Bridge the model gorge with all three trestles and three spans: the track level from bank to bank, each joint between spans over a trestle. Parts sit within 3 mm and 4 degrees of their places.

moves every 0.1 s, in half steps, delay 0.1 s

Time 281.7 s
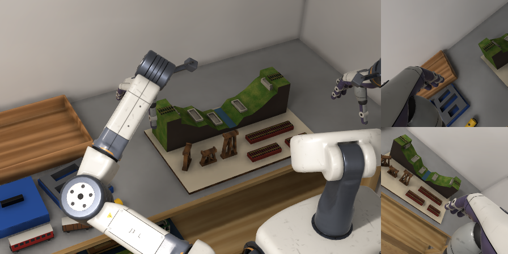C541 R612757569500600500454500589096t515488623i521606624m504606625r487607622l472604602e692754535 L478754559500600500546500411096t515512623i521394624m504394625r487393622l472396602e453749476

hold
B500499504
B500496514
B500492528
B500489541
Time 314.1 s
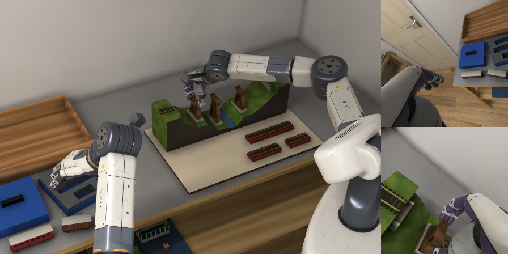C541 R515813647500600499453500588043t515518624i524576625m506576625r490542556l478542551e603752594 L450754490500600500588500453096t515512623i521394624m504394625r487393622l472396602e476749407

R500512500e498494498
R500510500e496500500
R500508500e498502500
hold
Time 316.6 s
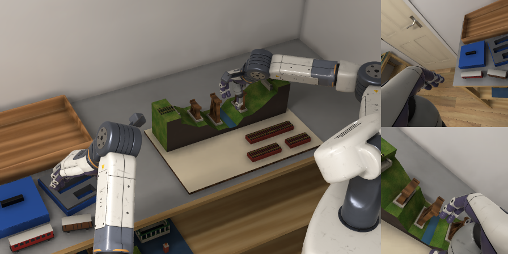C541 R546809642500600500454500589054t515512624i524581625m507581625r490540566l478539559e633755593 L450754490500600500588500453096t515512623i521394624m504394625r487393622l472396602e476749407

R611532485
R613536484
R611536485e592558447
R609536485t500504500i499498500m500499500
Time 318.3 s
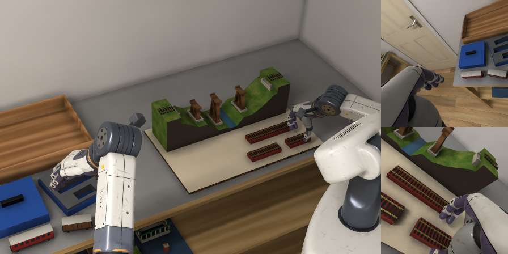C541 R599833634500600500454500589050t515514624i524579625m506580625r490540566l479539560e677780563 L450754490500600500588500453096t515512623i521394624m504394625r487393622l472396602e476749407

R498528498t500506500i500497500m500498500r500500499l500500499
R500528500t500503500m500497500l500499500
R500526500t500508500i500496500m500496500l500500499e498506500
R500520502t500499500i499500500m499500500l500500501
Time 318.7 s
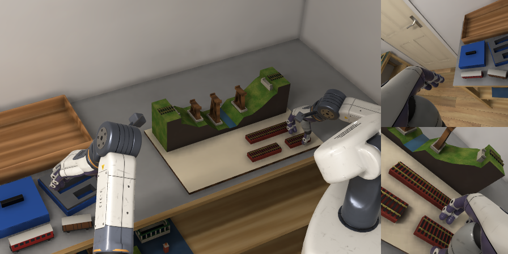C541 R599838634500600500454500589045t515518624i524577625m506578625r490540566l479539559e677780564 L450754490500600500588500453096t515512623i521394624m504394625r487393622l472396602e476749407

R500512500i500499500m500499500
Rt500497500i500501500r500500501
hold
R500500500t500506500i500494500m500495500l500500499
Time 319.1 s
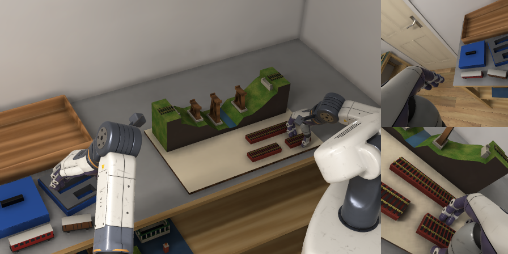C541 R599840634500600500454500589044t515517624i524576625m506576625r490540566l479539560e677780564 L450754490500600500588500453096t515512623i521394624m504394625r487393622l472396602e476749407

Rt500512500i500488500m500488500
Rt500512500i500488500m500488500
Rt500503500i500499500m500499500r500500499
Rt501513496i499497498m500497497r500500498l501500498
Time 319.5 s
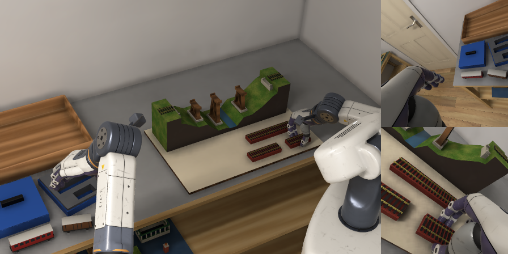C541 R599840634500600500454500589032t515522625i524569626m507569626r490540566l478539559e677780564 L450754490500600500588500453096t515512623i521394624m504394625r487393622l472396602e476749407

Rt502524492i498492497m499492496r500500497
Rt503527490i498488496m499488495r500500497l501500497
Rt503527491i498485496m499485495r500500497
Rt502525492i499484496r500500497l500500498
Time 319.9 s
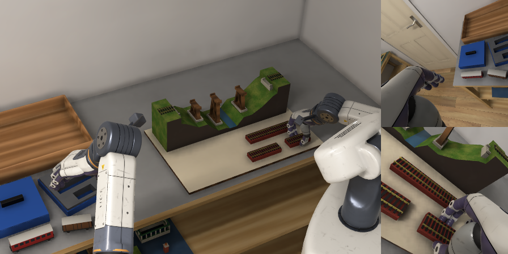C541 R599841634500600500454500589030t515526624i523571625m506571625r490540563l479539557e677780564 L450754490500600500588500453096t515512623i521394624m504394625r487393622l472396602e476749407

Rr500500497l500500498
Rt502526491i499485496m500486495r500500497l500501498
hold
R496490500r500501497l500501498
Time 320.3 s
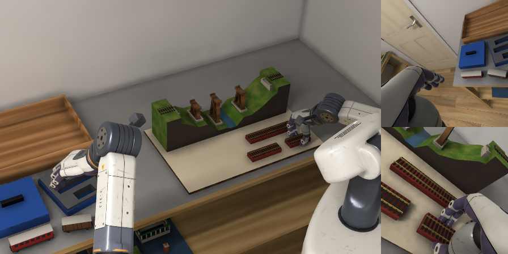C541 R599841634500600500454500589030t515525624i524570625m506570625r490540560l479540554e677780564 L450754490500600500588500453096t515512623i521394624m504394625r487393622l472396602e476749407

R490476501
R470458502
R442448505r499501498l500501498e470484538
R414442508e450478556
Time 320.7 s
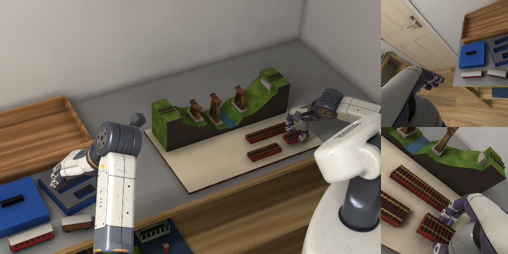C541 R595835634500600500454500589030t515525624i524570625m507570625r490541558l479541552e676779565 L450754490500600500588500453096t515512623i521394624m504394625r487393622l472396602e476749407

R395442511
R390446509r500502499
R386448508
R386450508
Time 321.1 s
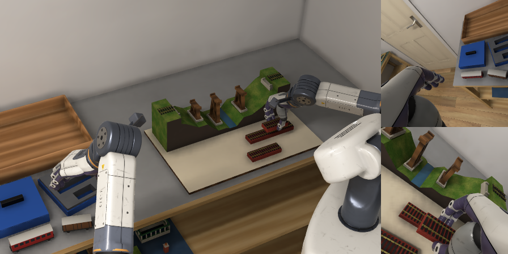C541 R576825636500600500454500589030t515525624i524570625m507570625r490543556l478542551e665773577 L450754490500600500588500453096t515512623i521394624m504394625r487393622l472396602e476749407

R382450510
R382454510
R382454510
R382456510
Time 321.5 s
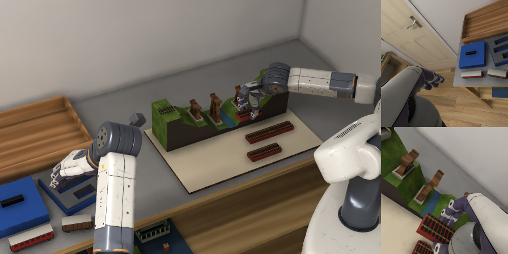C541 R554816638500600500454500589030t515525624i524570625m507570625r490543556l478541551e647761588 L450754490500600500588500453096t515512623i521394624m504394625r487393622l472396602e476749407

R382456510
R382460508
R380462508
R380470510e379464500
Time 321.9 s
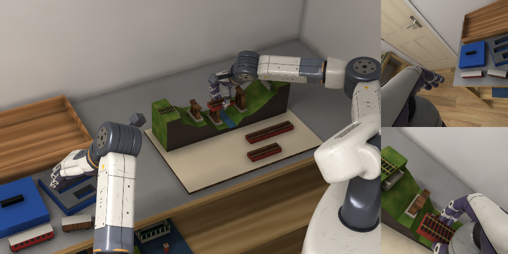C541 R532808640500600500454501589030t515525624i524570625m507570625r490543556l478541551e625752594 L450754490500600500588500453096t515512623i521394624m504394625r487393622l472396602e476749407

R380476510
R396494508
R422514505
R454528503
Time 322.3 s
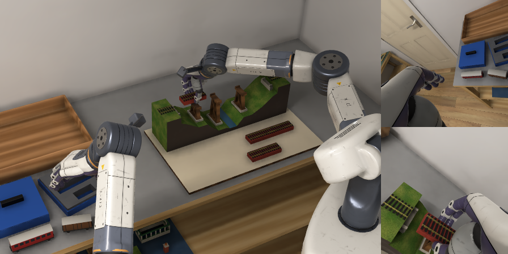C541 R510805641500600499454501589030t515525624i524570625m507570625r490543556l478541551e603747593 L450754490500600500588500453096t515512623i521394624m504394625r487393622l472396602e476749407

R482532504
R498524502
hold
hold
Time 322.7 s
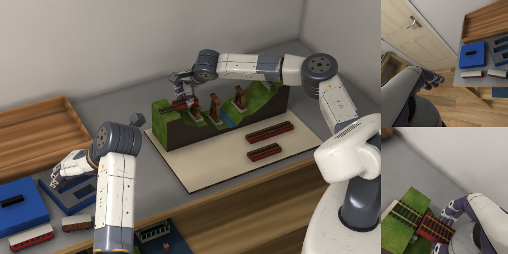C541 R506810642500600500454500589030t515525624i524570625m507570625r490543556l478541551e596749592 L450754490500600500588500453096t515512623i521394624m504394625r487393622l472396602e476749407

hold
R500504500
R500508500
R500512500
R498510500
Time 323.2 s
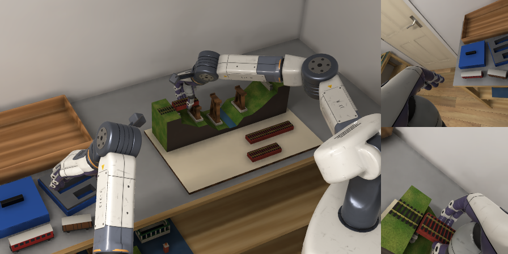C541 R506811642500600500454500589030t515525624i524570625m507570625r490543556l478541551e596750592 L450754490500600500588500453096t515512623i521394624m504394625r487393622l472396602e476749407

R498510498
R496508498
R498508498
R498508498
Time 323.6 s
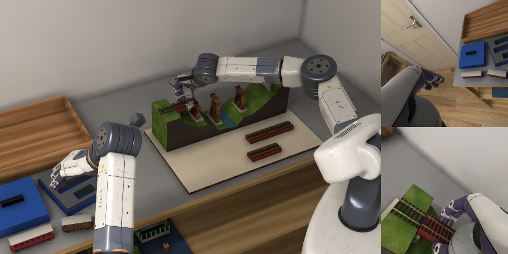C541 R506813642500600500454500589030t515525624i524570625m507570625r490543556l478541551e595750592 L450754490500600500588500453096t515512623i521394624m504394625r487393622l472396602e476749407

R500506500
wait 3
Rt501514497i499493499m500493498
Rt500501500i500500501m500499500
Rt500498500i500502500m500502500
Rt500496500i500504500m500504500
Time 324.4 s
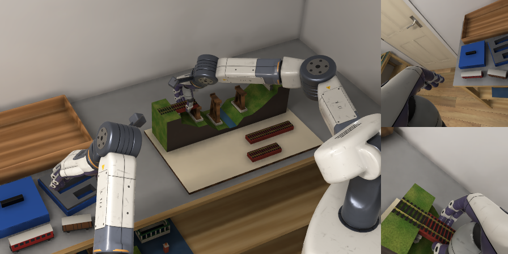C541 R506813642500600500454500589031t515524624i524570625m507570625r490543556l478541551e595751592 L450754490500600500588500453096t515512623i521394624m504394625r487393622l472396602e476749407

Rt500494500i500506499m500506500r500499502l500499501
Rt500494500r500496503l501497503
Rt500496500i500502500m500502500r500499505l501498505
Rt500499500r500499504
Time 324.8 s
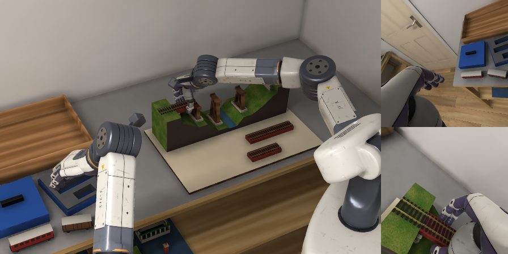C541 R506814642500600500454500589043t515519624i524576625m507576625r490542557l478540552e595751592 L450754490500600500588500453096t515512623i521394624m504394625r487393622l472396602e476749407

R500490500r500501505l500500503
R500474500r500499505l500501503
R510458497l500500503
R527450491r500500502
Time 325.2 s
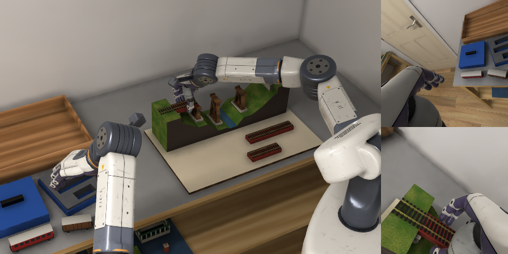C541 R506812642500600500454500589044t515517624i524576625m507576625r490541563l478539557e595750592 L450754490500600500588500453096t515512623i521394624m504394625r487393622l472396602e476749407

R554458481t500499500i500501500m500501500r500500501
R581474470l500500501
R602496464500500500500
R612510460t500499500e623512501
